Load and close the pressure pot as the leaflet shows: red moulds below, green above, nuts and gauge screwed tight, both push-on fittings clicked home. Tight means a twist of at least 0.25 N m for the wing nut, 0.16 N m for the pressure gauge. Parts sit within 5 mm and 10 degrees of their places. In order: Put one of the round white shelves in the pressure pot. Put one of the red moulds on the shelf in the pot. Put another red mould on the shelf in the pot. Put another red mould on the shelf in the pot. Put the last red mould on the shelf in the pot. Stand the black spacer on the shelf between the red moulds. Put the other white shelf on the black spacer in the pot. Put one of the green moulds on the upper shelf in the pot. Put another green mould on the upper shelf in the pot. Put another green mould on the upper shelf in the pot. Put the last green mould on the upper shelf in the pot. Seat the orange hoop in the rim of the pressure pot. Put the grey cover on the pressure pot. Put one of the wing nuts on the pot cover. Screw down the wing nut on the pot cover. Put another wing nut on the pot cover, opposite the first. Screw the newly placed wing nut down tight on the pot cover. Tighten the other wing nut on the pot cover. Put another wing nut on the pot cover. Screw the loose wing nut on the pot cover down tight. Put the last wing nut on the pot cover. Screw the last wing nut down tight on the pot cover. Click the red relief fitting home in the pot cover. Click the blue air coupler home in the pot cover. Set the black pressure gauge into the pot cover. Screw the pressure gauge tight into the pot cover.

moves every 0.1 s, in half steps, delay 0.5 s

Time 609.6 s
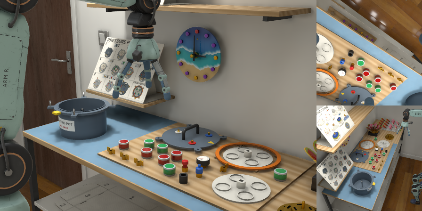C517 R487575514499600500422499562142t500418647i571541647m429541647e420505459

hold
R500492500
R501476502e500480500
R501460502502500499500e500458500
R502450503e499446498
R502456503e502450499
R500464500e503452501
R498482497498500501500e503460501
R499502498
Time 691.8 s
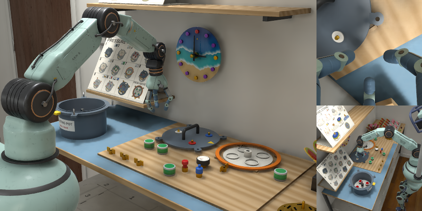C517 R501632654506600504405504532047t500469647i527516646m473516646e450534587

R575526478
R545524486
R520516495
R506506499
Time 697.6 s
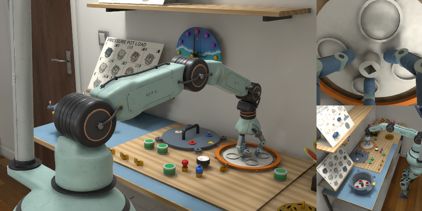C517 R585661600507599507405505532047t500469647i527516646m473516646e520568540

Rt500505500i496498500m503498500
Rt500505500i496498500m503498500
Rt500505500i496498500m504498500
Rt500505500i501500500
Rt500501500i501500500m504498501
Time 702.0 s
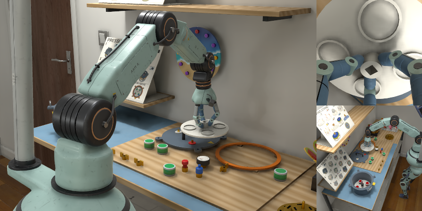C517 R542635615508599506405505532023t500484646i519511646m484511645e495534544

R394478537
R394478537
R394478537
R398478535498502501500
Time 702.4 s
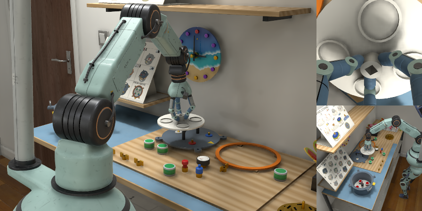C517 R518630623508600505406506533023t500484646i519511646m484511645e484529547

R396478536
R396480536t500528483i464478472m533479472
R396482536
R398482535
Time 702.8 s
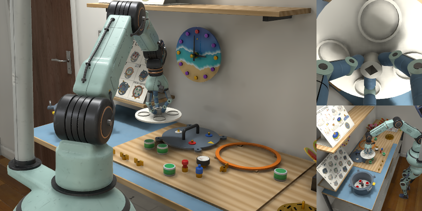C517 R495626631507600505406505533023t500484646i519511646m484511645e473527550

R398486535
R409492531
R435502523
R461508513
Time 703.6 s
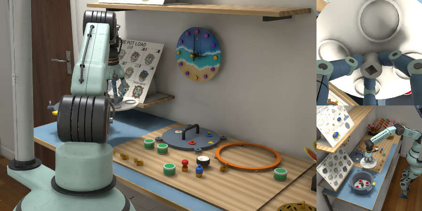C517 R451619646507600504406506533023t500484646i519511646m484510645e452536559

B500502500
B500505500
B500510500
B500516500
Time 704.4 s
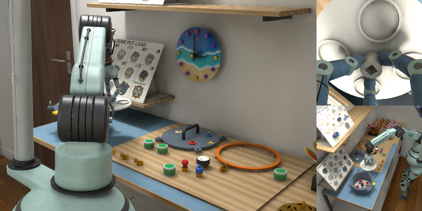C517 R445620648507600504406505533023t500484646i519511646m484510645e448539561

B500534500
B500535500
B500536500
B499535500
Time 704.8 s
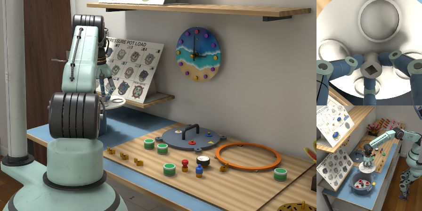C517 R438620655507600504406505533023t500484646i519511646m484510645e442539567

B499534500
B499532500
B500530500
B500526500
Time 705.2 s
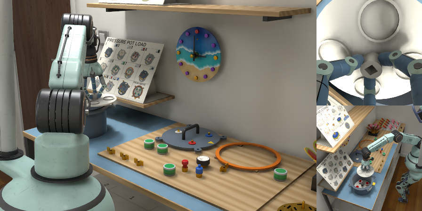C517 R427620665507600504406505533023t500484646i519511646m484510645e431539577

B500520500
B500515500
B500511500
hold
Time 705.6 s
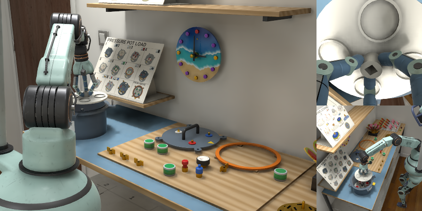C517 R416620675507600504406505533023t500484646i519511646m484510645e420539587

hold
hold
R502498499
hold
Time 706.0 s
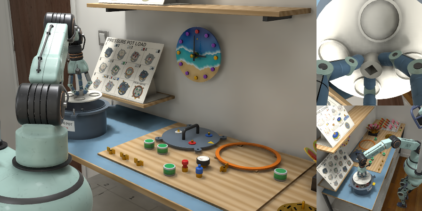C517 R410620681507600504406505533023t500484646i519511646m484510645e413539593

hold
hold
hold
R502516499
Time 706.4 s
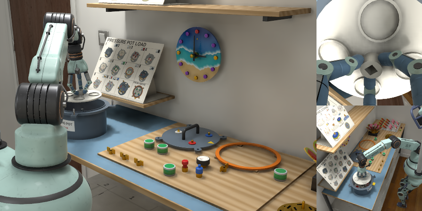C517 R410620681507600504406505533023t500484646i519511646m484510645e412539594

R503532498t501528483i464477471m533478472
R503534498500502500500
R502526496
R501516497
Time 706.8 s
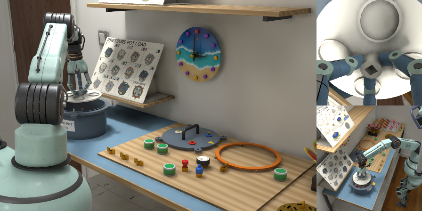C517 R409620681507600504406505533023t500484646i519511646m484510645e412539594

hold
hold
hold
R499514503498500501500
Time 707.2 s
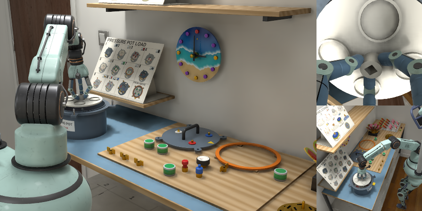C517 R410626681507600504406505534023t500483646i519511646m484510645e412540595

R498528505
R499534507
R500530504
R499524503
R500520500
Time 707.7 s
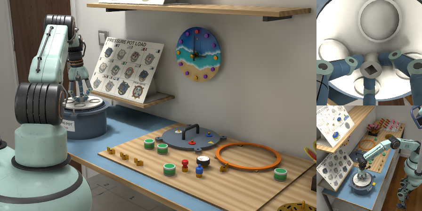C517 R410628681507600504406505534023t500483646i519511646m484510645e413541595

R500518500
R500514500
R500508500
hold
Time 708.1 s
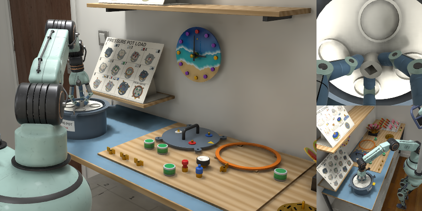C517 R410634682507600503406505534023t500483646i519511646m484510645e412545597

hold
hold
R500512500
R500526500t501528483m533479473
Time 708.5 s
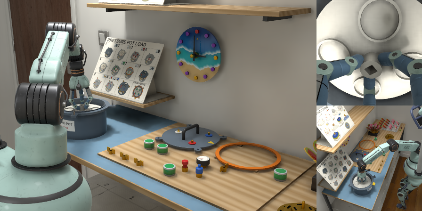C517 R410638682507600503406505534023t500483646i519511646m484510645e412547598

R500532500
R500528500
R500520500
R500516500
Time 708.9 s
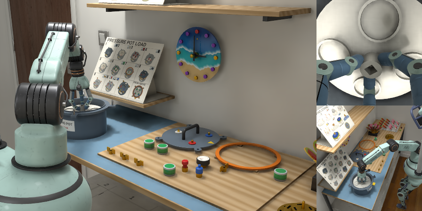C517 R410639682507600503406505534023t500483646i519511646m484510645e412547598

R500508500
hold
Rt501528483i464477470
Rt501528483
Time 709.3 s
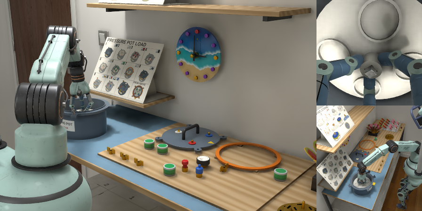C517 R410646682507600503406505534023t500483646i519511646m484510645e412550599

R500500500t501522489i471482480m526483482
Rt500508497i489493495m510494495
Rt500499500i501500500m499500500
Rt500497499i503502500m498502500
Rt500495500i504502500m496502500
Rt500487500i508505500m491505500
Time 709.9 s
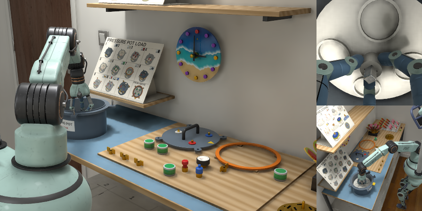C517 R410647682507600503406505534023t500483646i519511646m484510645e412552600

hold
Rt500493500i503502500m494503501
hold
hold
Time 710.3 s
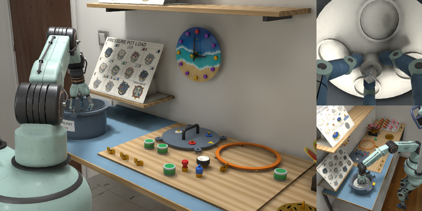C517 R410647682507600503406505534028t500481646i521512646m482511646e412552600

hold
hold
R500496500
R500480500
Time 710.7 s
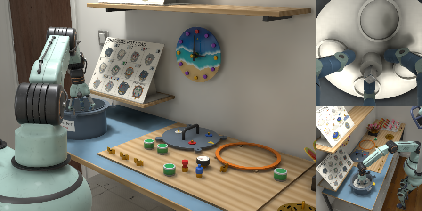C517 R410647682507600503406505534047t500469646i528516646m473516646e412552600

R502458499
R508430493
R520410486499502498500
R545420470499504498500
R568440457500504500500
R583466448500504500500
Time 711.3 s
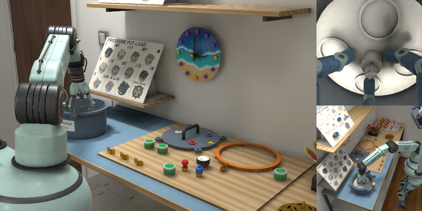C517 R410644682507600503406505534047t500469646i527516646m473516647e412551599

R589486445501504497500
R589498443501504497500
R591504442501504497500
R591510442502504499500
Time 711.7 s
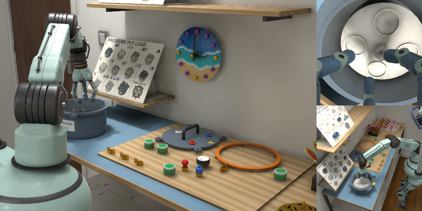C517 R417628678507600503407506536047t500469646i527516646m473516647e415539594

R590512444500504500500
R590514444499506498500
R588514443501506497500
R588512443501504497500
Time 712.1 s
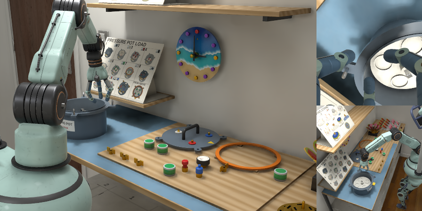C517 R436625665508600504408506539047t500469646i527516646m473516647e424526585

R591512442501504497500
R594514442501506497500
R589514443501506497500
R589514443501504497500
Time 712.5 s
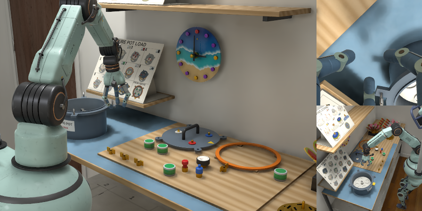C517 R456628653509599505410506542047t500469646i527516646m473516647e433520578

R591512442501504497500
R590512444502506499500
R590512444503506498500
R589514443502506496500
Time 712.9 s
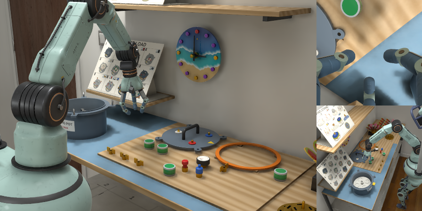C517 R476630640511599506411507546047t500469646i527516646m473516647e442517572

R591514442501506497500
R591514442501506497500
R590512444501506497500
R589512443501504497500
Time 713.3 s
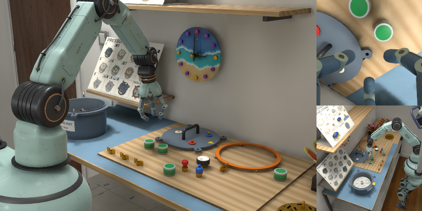C517 R495633628511599507413507549047t500469646i527516646m473516647e451516567

R591512442501504497500
R589514443502506499500
R590514444503506498500
R590512444502504496500
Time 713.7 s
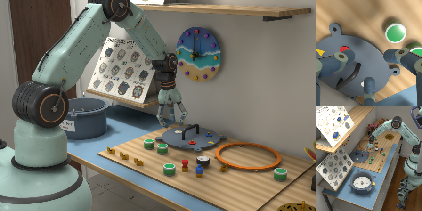C517 R515636615513599508415507553047t500469646i527516646m473516647e460518561

R590512444501504497500
R589514443501506497500
R591514442
R589514443502504499500
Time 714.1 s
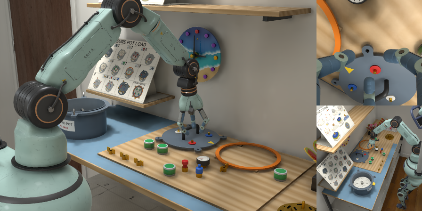C517 R535639603514599509418507556047t500469646i527516646m473516647e470522556

R589514443503504498500
R590514444502504496500
R589516445501504497500
R582520449501504497500
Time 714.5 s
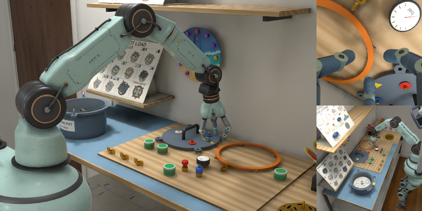C517 R555642590516598509420507559047t500469646i527516646m473516647e480529551

R575522453
R550522467502502499500
R529520481
R512510493
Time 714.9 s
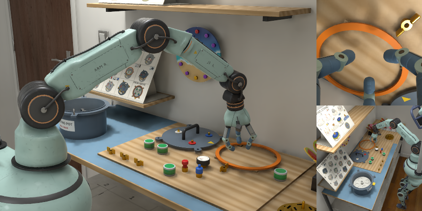C517 R574645578517598510421507561047t500469646i527516646m473516647e491540545

R503504498
hold
hold
B500498500
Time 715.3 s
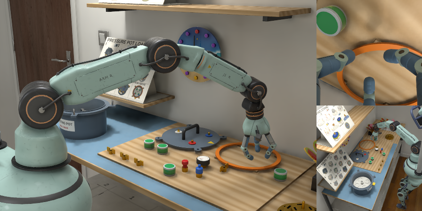C517 R588650569517598511422506563047t500469646i527516646m473516647e500554539

B500491500
B501483500
B501476500
B501473500
B501474500
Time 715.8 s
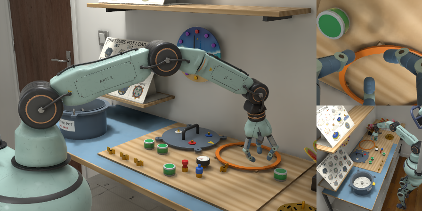C517 R589651569518598511423507563047t500469646i527516646m473516647e500556539

B501481500
B500489500
hold
hold
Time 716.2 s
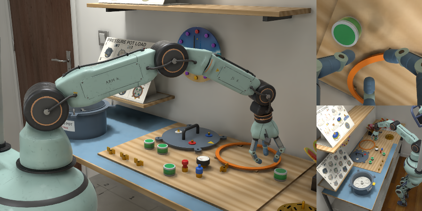C517 R595651564518598511423507563047t500469646i527516646m473516647e505556535

hold
hold
hold
hold
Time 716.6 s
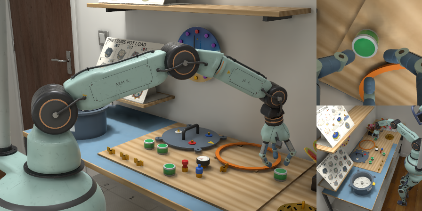C517 R601651558518598511422507563047t500469646i527516646m473516647e512556529

hold
Rt500486500i491495500m509495500
Rt500477500i490495501m510494500
Ri490495501m511494500
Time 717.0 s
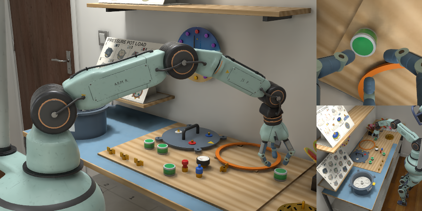C517 R600651559518598511423507563047t500469646i527516646m473516647e512556529

Ri493496500
hold
hold
hold
hold
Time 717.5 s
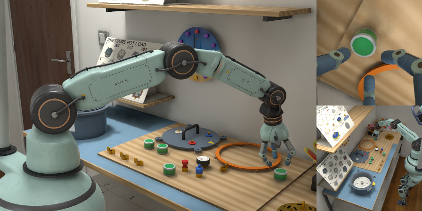C517 R600651559518598511423507563046t500457647i522513647m478512647e512556529

hold
R499514498
R497528499499500498500
R497538499
R500540500
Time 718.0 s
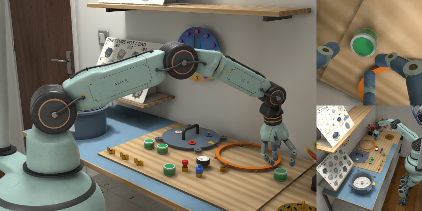C517 R600651559518598511423507563044t500446646i515509647m485509647e512556529

R500536500
R500524500
hold
R500502500
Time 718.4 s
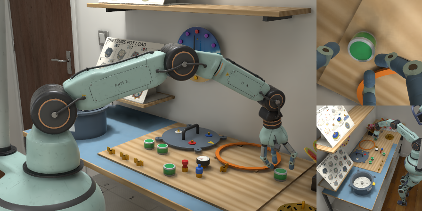C517 R600654559518598511423508563043t500446646i515509647m485509647e512557529

hold
hold
Rt500507500i498499500m502498500
hold
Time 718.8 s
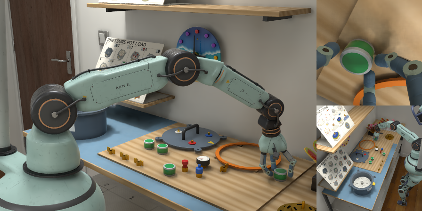C517 R600661559518598511423508563043t500446646i515509647m485509647e513561529

Ri498499500
Ri498499500m502499500
Ri498499500m502499500
Rt500502500i498498500
Rt500503500m503499500
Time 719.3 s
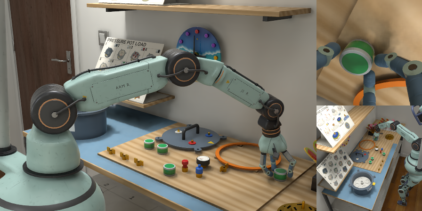C517 R600661559518598511423508563040t500449646i514508647m486508647e513561529

Rt500504501i498498500
hold
Rt500504500i498498500m503499500
hold
Rt500503499i498497500
R498500501t500502498i498497499
R493486504
R484470512500502500500
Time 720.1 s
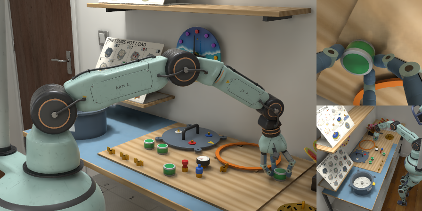C517 R600661559519598511423508563034t500453647i513507648m488507648e513561529

R458462531500504500500
R429464549500506500500
R414468560500506500500
R413474561500506500500
R411478562500506500500
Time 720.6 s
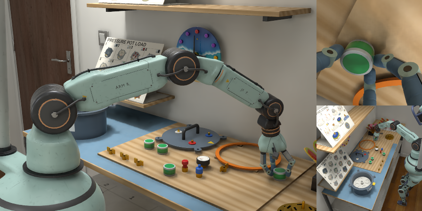C517 R599660559518598511423508563034t500453646i512507649m489507648e513560530

R412480559499508503500
R410480560499508503500
R411480562501508502500
R413482561501508502500
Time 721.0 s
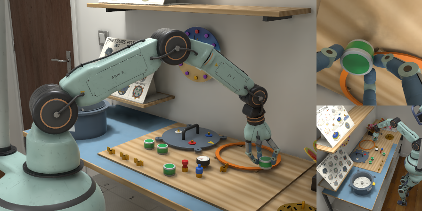C517 R586652568519598510425508566034t500453646i512507648m489507648e505545535

R414482560501508502500
R411482562498508501500
R413480561498508501500
R413480561501508502500
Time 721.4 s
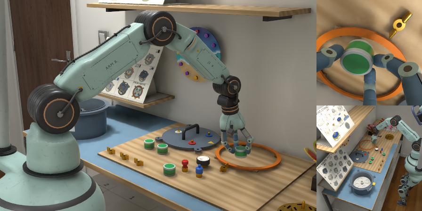C517 R567648581520598509429508570034t500453646i512507648m489507648e494533542

R412482559501508502500
R410482560500510500500
R413482561500510500500
R414480563501508502500
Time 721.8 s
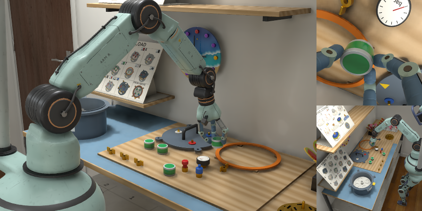C517 R547644595520598508434508574034t500453646i512507648m489507648e483525548

R413482561501508502500
R412482559501510502500
R410480560500510500500
R413480561500508500500
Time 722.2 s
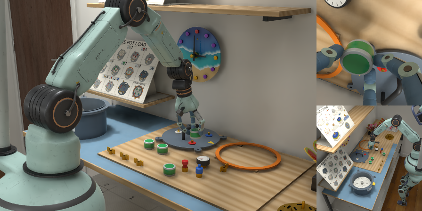C517 R528640608521598506439508579034t500453646i512507648m489507648e472521554

R413480561501508502500
R414482560501510502500
R413482561500508500500
R411482562500508500500
